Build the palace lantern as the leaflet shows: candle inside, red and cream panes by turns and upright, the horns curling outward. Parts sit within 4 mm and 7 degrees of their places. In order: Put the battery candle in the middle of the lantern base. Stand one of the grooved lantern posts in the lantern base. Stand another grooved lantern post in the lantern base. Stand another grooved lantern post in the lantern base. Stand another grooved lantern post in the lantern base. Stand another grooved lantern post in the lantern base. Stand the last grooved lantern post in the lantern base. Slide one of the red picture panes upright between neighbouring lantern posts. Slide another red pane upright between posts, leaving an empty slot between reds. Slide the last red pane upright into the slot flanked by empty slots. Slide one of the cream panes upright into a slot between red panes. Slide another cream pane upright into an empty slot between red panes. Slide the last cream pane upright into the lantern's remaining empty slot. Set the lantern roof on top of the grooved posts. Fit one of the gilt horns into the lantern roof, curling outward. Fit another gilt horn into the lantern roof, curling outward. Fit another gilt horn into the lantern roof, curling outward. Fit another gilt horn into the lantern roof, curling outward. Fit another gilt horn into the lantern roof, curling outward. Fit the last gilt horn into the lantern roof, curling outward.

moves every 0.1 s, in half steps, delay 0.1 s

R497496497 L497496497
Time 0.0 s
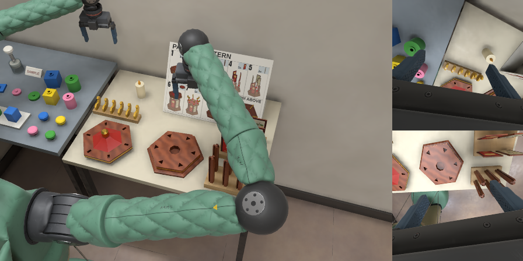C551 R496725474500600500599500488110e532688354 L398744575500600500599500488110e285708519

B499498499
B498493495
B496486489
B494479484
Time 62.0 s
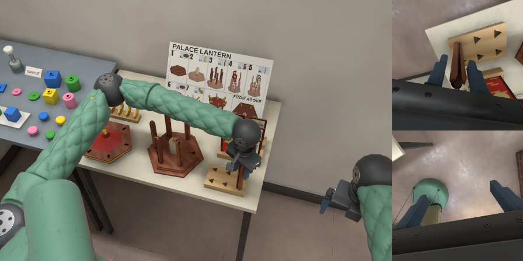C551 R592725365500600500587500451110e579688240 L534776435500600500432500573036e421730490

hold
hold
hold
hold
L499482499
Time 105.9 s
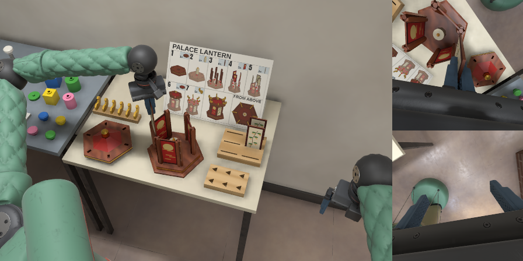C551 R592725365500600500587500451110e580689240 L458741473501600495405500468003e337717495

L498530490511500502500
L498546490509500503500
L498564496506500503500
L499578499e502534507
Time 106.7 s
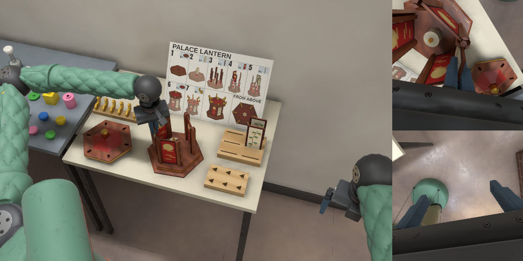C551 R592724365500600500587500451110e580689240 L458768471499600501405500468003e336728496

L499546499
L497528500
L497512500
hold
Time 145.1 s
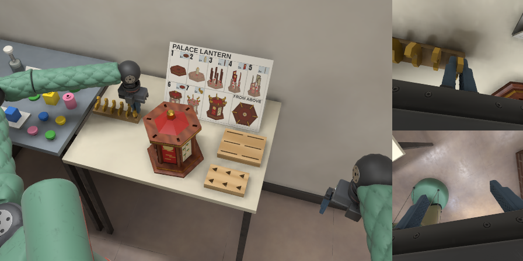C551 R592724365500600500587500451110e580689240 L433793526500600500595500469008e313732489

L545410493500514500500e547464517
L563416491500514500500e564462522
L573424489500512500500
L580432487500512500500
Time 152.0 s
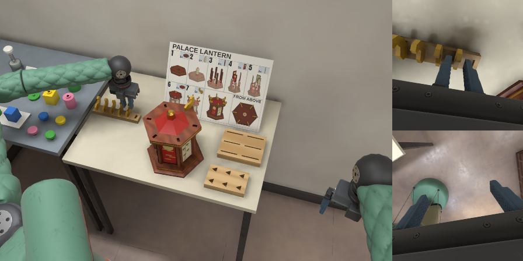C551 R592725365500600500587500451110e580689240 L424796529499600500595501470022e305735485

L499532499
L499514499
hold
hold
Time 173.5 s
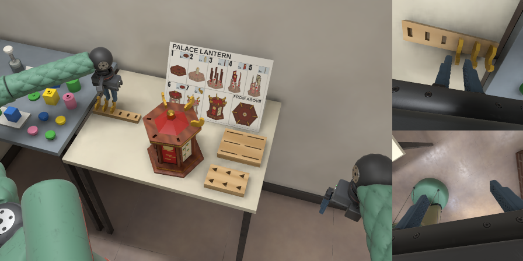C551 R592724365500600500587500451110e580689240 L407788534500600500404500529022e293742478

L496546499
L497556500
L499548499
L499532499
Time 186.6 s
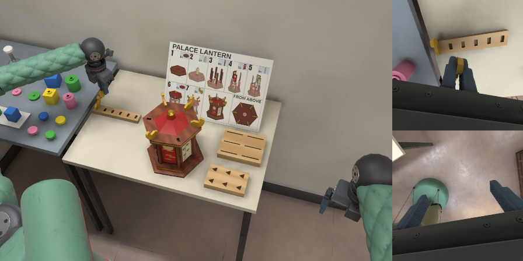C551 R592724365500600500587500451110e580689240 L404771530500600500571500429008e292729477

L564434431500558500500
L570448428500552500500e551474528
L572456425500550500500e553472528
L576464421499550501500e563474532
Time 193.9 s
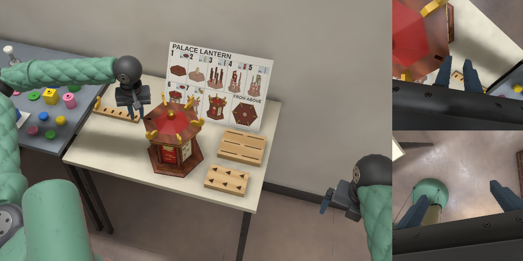C551 R592724365500600500587500451110e580689240 L440752480500600499400500493022e318727490

L413534570501514501500
L419532572501514501500
L421534577500514500500e435526467
L421534579500512500500e436522466
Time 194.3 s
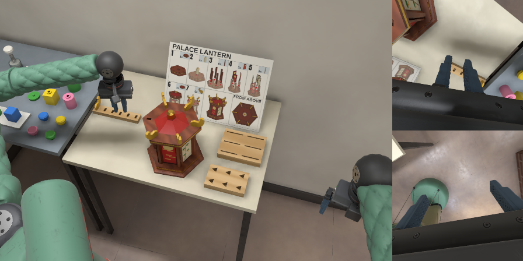C551 R592725365500600500587500451110e580689240 L423760496500600499400500503022e301734483

L424534582501512499500e448516468
L428534586501514499500
L431532586503512500500
L434534586501510501500
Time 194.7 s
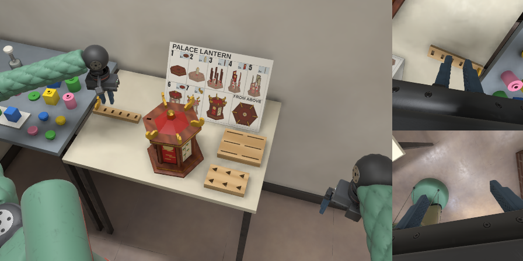C551 R592724365500600500587500451110e580689240 L407767514500600499401500513022e290737476

L437540586500510500500
L438544584501512499500
L442550577503514500500e485514489
L446556570501514501500e494510495
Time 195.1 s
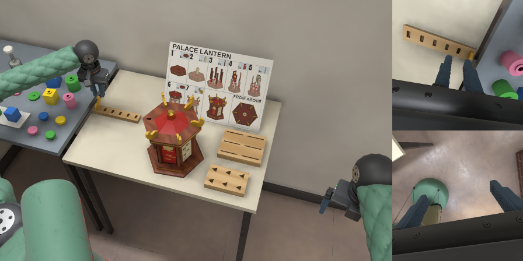C551 R592724365500600500587500451110e580689240 L393779534500600499403500523022e285741472

L462554550501514501500
L481544526501512499500
L495526509501508499500
L499510501
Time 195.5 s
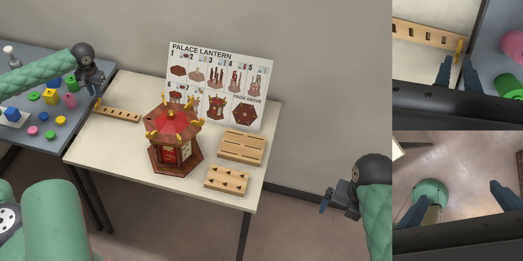C551 R592724365500600500587500451110e580689240 L389788539500600499405500530022e283743471

hold
L500498497
hold
hold
hold
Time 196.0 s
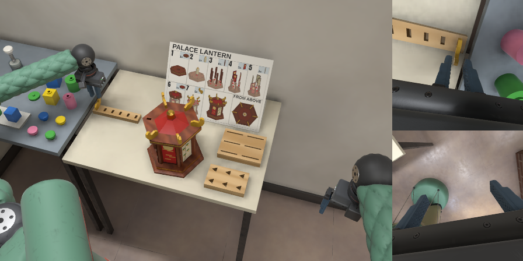C551 R592724365500600500587500451110e580689241 L389788539500600499405500530022e283743471

L503496500
L504496498
hold
hold
hold
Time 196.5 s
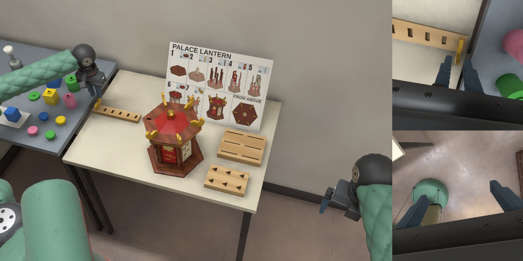C551 R592724365500600500587500451110e580689241 L390788539500600500405500530022e284743471

L496510499
L496526499
L496544499
L497554500
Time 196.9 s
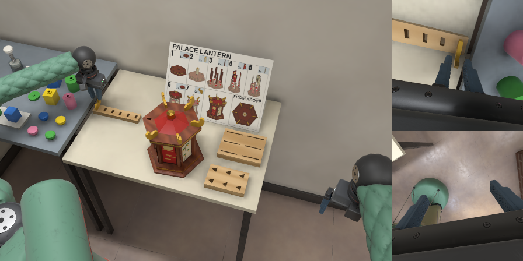C551 R592724365500600500587500451110e580689241 L389793539500600500405500530022e283745471

L499548499
L499530499
L499514499
hold
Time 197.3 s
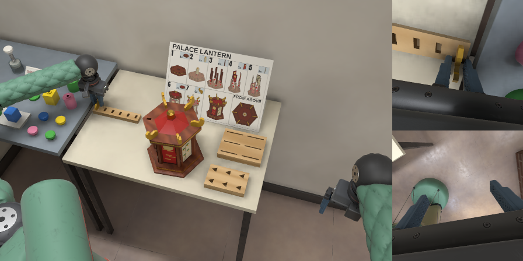C551 R592724365500600500587500451110e580689240 L389801539500600499405500530022e283747471

hold
L500496497501498501478
hold
L499496499500500500500
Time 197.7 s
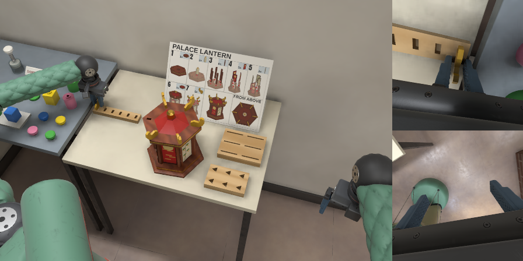C551 R592724365500600500587500451110e580689240 L389801539500600500404500529008e283747471

hold
L499498499
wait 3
L499484499
L499468499500498500500
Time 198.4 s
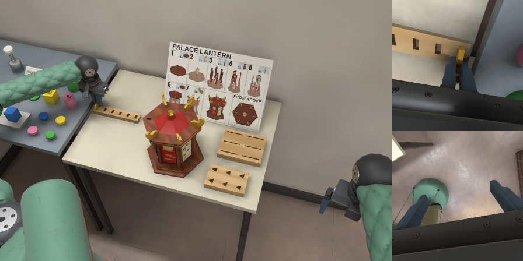C551 R592724365500600500587500451110e580689240 L389801539500600500404500529008e283747471

L501442496500488500500e507484507
L507420493500474500500e510476510
L521408481500462500500
L534410466500452500500
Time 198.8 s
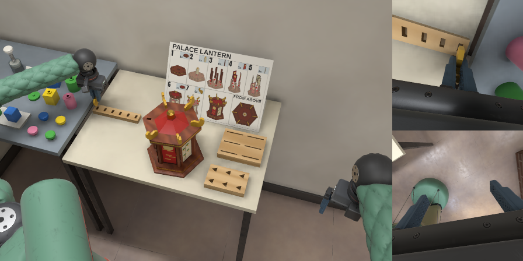C551 R592724365500600500587500451110e580689240 L390788538500600500401500516008e284742472

L549426450500450500500
L561436440500450500500
L567448434499452501500e539482528
L568452432500454500500
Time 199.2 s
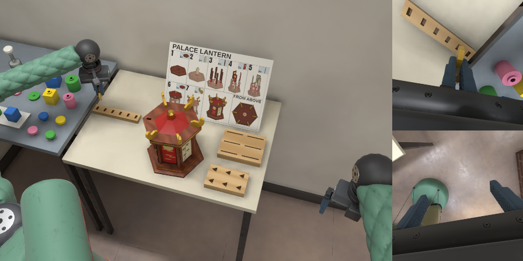C551 R592724365500600500587500451110e580689240 L403772526500600500403500475008e290739476

L567452434500456500500
L568452432499456499500
L570454431499454499500
L570452431500454500500e559474533
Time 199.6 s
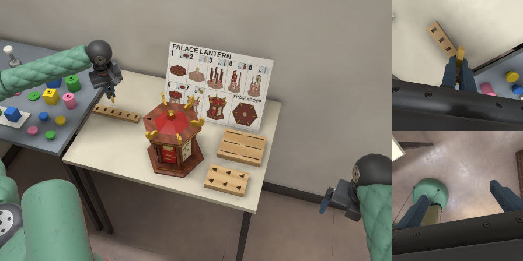C551 R592724365500600500587500451110e580689241 L416763513500600500414500449008e299735482

L570452431500454500500e565468533
L567452434499454499500e565468530
L567454434499456499500
L567454434499456499500
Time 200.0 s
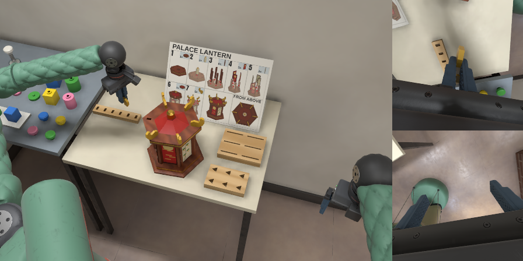C551 R592725365500600500587500451110e580689240 L432753499500600500436500423008e312728488

L568456432500456500500
L565460432500456500500e576464524
L553484446500456500500e560472518
L537508460499458499500
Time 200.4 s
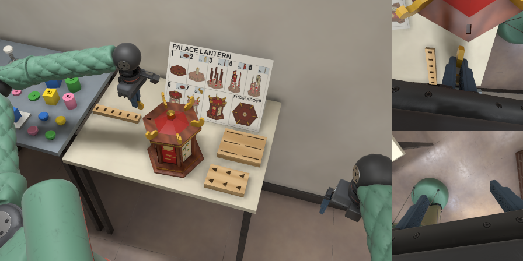C551 R592725365500600500587500451110e580689240 L446745485499600501465500406008e326721492

L515524481499474499500
L503526494
L497516500
hold
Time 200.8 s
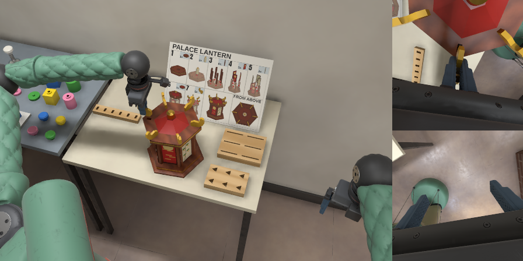C551 R592724365500600500587500451110e580689240 L450750481500600500480500402008e327722493

hold
hold
hold
L494498500
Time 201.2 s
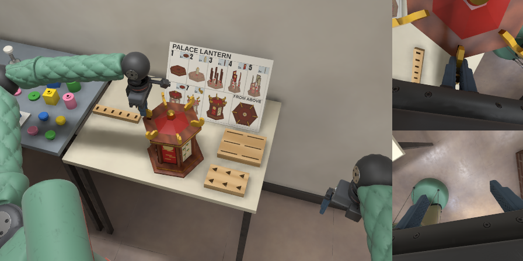C551 R592725365500600500587500451110e580689240 L450750481500600500480500402008e328722493

hold
hold
hold
hold
L497502500
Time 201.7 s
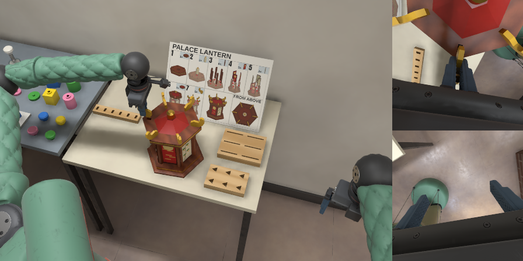C551 R592725365500600500587500451110e580689240 L450750481500600500480500402008e327722493

L496504499
L497506497
L499506499
L499506499
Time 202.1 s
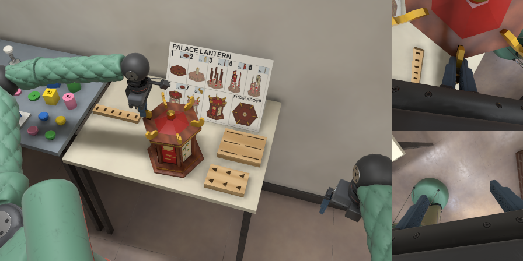C551 R592725365500600500587500451110e580689240 L450752481500600500480500402008e327723493

L497506497
L497508497
L497508500
L497508500
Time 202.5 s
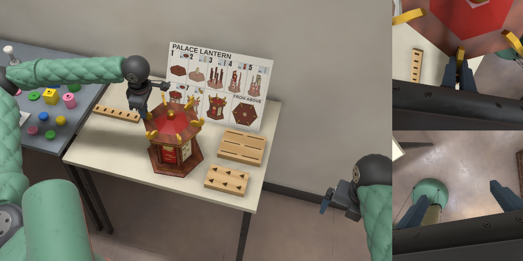C551 R592725365500600500587500451110e580689240 L450754481499600500480500402008e327724493

L497508500
L499508499
L499506499
hold
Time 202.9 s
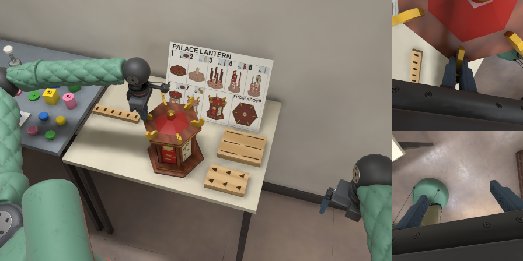C551 R592725365500600500587500451110e580689240 L450756481500600500479500402008e327725493

L497500500
hold
hold
L497500500500498500514
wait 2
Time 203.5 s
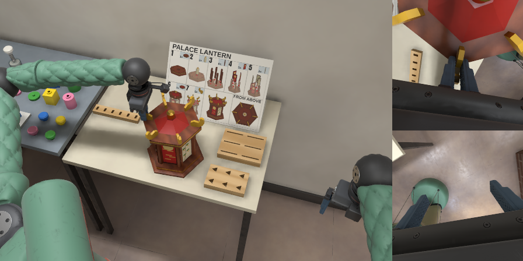C551 R592725365500600500587500451110e580689240 L450756481500600500480500402022e327725493

hold
L497490497
L497478497
L499454499
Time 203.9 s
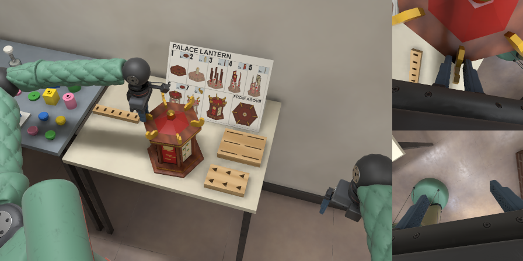C551 R592725365500600500587500451110e580689240 L450754481500600500480500402022e327725493

L499428499e511468500
L503406497e520456499
L510398495e531456502
L517394497e540450501
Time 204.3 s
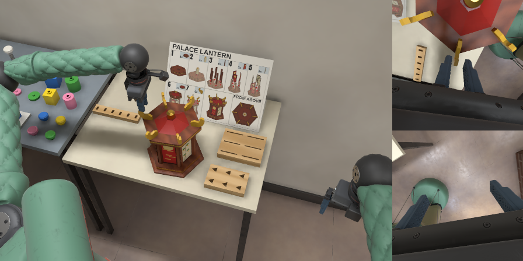C551 R592724365500600500587500451110e580689240 L451737481500600500480500402022e331716493

L523394496
L522396494500500500540e539434493
L520404494500500500540e526406478
L515420495500500497540e513400468
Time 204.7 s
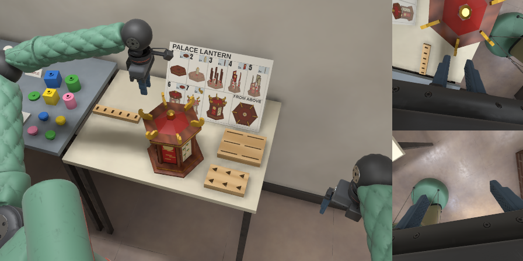C551 R592725365500600500587500451110e580689240 L456716480500600500480500402049e337700490

L510442495500500497540e507420471
L503470497501500499538e505456483
Le508482494
L499498501
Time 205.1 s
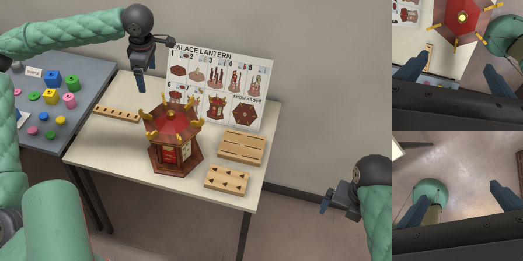C551 R592725365500600500587500451110e580689241 L458708479500600500480500402100e337688486

hold
hold
hold
hold
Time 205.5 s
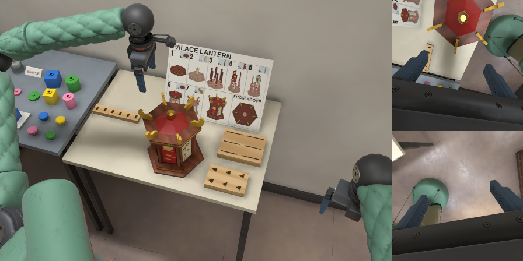C551 R592725365500600500587500451110e580689240 L458708480501600500480500402100e337688486

hold
hold
hold
hold
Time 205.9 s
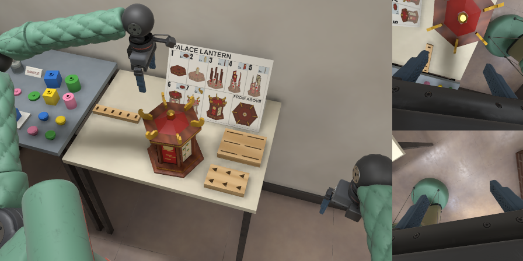C551 R592725365500600500587500451110e580689240 L458708480501600500480500402100e337688486

hold
hold
hold
hold
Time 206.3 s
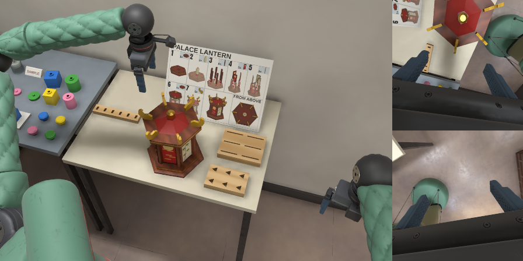C551 R592725365500600500587500451110e580689240 L458708480501600500480500402100e337688486

done
